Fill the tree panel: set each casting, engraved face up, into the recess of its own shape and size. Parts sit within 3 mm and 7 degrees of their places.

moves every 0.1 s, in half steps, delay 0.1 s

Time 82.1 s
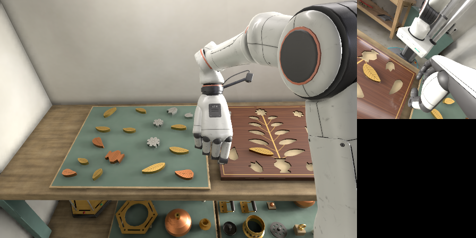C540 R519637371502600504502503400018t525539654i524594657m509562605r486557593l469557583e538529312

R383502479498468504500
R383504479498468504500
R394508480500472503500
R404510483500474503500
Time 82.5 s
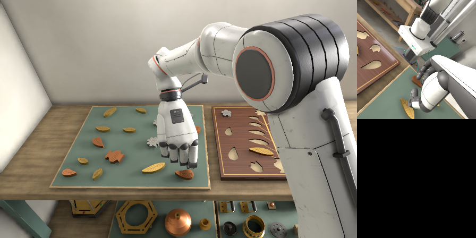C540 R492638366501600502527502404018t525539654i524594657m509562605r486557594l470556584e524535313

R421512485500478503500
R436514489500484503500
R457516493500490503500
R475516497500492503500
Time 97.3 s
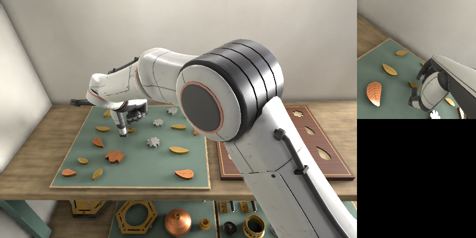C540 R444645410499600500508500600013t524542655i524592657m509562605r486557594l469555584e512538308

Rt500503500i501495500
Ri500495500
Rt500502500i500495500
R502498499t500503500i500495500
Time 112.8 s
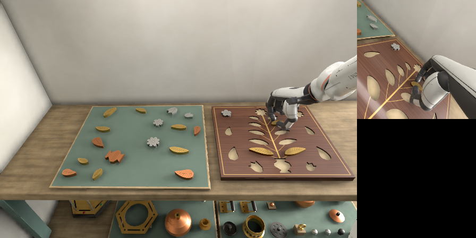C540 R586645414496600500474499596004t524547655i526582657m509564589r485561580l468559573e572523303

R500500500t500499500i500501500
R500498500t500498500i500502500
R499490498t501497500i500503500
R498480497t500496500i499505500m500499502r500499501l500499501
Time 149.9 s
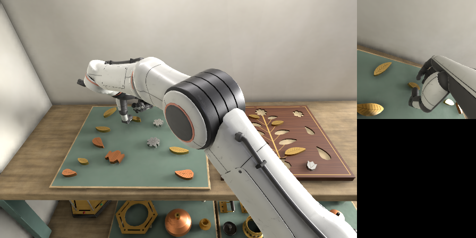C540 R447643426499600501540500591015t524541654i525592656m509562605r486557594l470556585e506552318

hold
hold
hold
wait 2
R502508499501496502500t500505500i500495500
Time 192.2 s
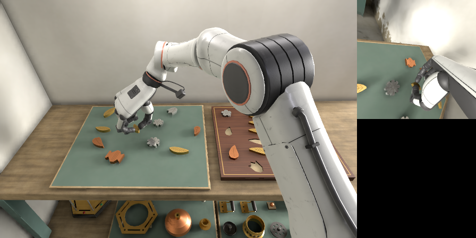C540 R460636404491598517410500457003t524548655i526581658m509564589r485561580l469559572e533537321

R620492551502552499500
R621492546500552497500
R622494540500552497500
R622496537502552499500
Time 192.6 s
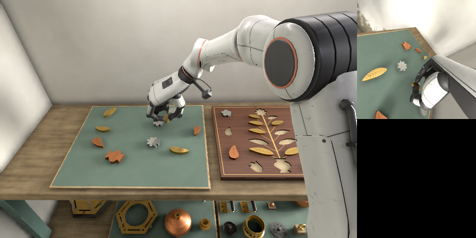C540 R487635415499598518400499497003t524548655i526581658m509564589r485561580l469559572e544530316

R624498533502552499500
R629498530500552497500
R630498524500552497500
R630498521503552498500
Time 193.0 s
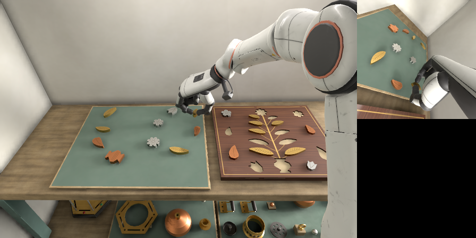C540 R515636422506598517407499536003t524548655i526581658m509564589r485561580l469559572e553526311

R632500517503552498500
R627500514500550497500
R629502510500550497500
R630504506500550497500
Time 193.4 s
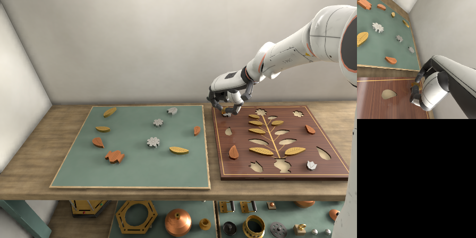C540 R544636425511599513428499569003t524548655i526581658m509564589r485561580l469559572e559523306

R622504502500546497500
R610504499500542497500
R596506497502536496500
R582508495499530496500
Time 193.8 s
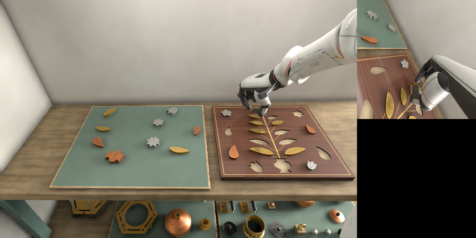C540 R571638425514599509456499590003t524548655i526581658m509564589r485561580l469559572e564522304

R562508495499522496500
R549508498500518497500
R530510497500512497500
R519510498500506497500
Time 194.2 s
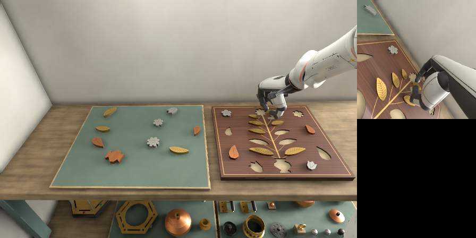C540 R584640424516599506472499596003t524548655i526581658m509564589r485561580l469559572e566523304

hold
R502500499500500497500
hold
hold
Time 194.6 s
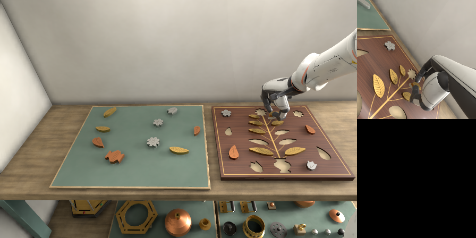C540 R586641424517598505473499596003t524548655i526581658m509564589r485561580l469559572e567523305

hold
hold
hold
R499498498
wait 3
R499504498498500501500
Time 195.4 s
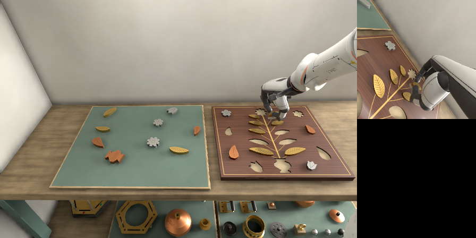C540 R585641424517598505473499596003t524548655i526581658m509564589r485561580l469559572e566523305

R499512498
R500514497
R500510497
R502506499
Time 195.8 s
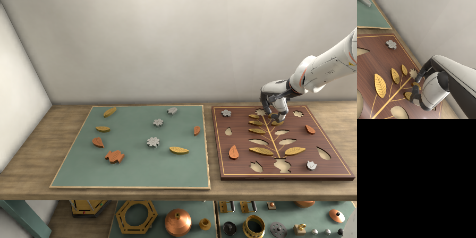C540 R585644424517598505473500596003t524548655i526581658m509564589r485561580l469559572e567524306

hold
hold
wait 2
R500500497t501505498i501495498
Rt499500500i500499500l500500501
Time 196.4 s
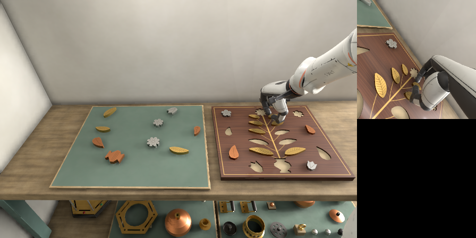C540 R585645424517598505473500596003t524548655i526581658m509564589r485561580l469559572e567524307

Rt500499500i500501500l500500501
Rt500498500i500502500l501500500
R499490498t501497500i500503500l501500500
R499480496t500496500i499503500
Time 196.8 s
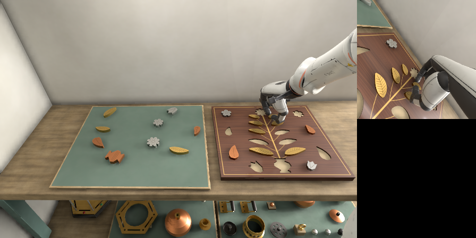C540 R585644424517598504473500596006t524547655i526583658m509564589r485561580l469559573e567524306

R499468488i499505499m500499506r500499502l501498503
R496464475t500499500m500499508r501497509l500499505
R495456464t500501500m500499508r500499507l501498507
R494456459m500500509r500499503l501499503
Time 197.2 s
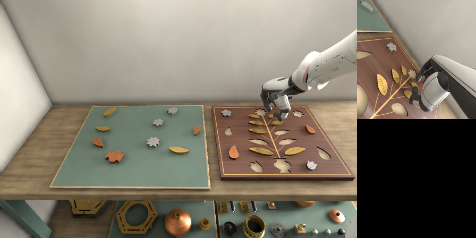C540 R584637419517598505473500596010t524544655i525588657m509562597r486558587l469558578e565520299

R494466466498500501500m500499507r500500503l500500502
R496482475l500500502
R500494487m499500503r500500503
Rr500500503l501500502
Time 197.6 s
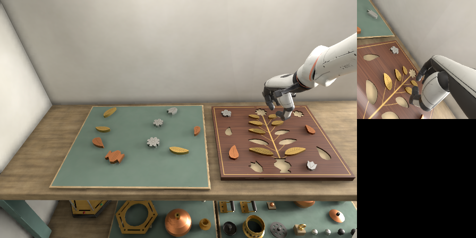C540 R583632414517598505473500596008t524545655i525589657m509561604r486558590l469557581e564517293

Rr500500503l501500502
Rl501500502
Rm500500501r500499502l500499502
Rl500499501
Rl501499501
hold
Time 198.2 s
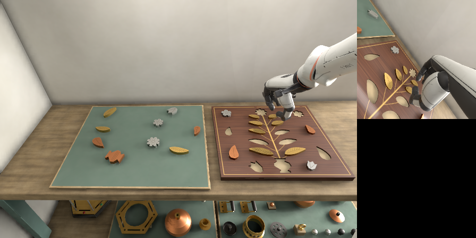C540 R584632414516599504473500596008t524545655i525589657m509561605r486557594l470556584e564518294

hold
Rt518507502i500507504m500502505r500499502
Rt549531498i498550512m498516546r499500524l501497507
Rt563555482i506591498m496577573r495538568l495509540
Rt548572462i508595477m497639540r488611564l482557562
Rt511572451i512560470m500635488r491637520l469608532
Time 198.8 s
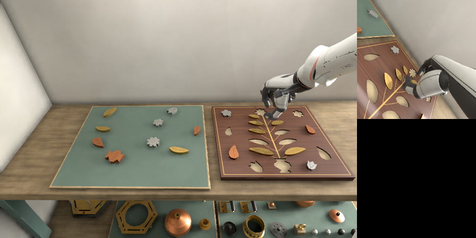C540 R584632414516599504473500596028t585586648i526663665m505608674r483573649l473559613e564518294

Rt489548465i509523482r495600480l478605494
Rt486521486m501515488r500541475l493552482
Rt493500503i497486514m500488510r500512489l500515488
Rt496480515i487446537m499435530r501474516l502493505
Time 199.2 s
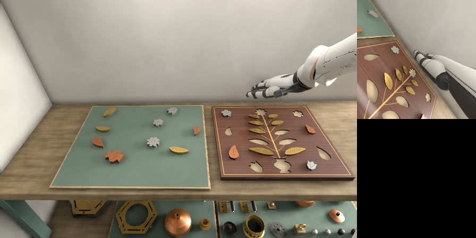C540 R583632414516599504473500596040t585645606i537701641m506711651r475699645l442666629e564518294

Rt484460519i487401539m500375503r505398521l510445520
Rt469444511i493396521m503372448r510363472l521396494
Rt457441494i500424500m504423435r509398433l522403453
Rt466458489i502465495r505462435l505450442
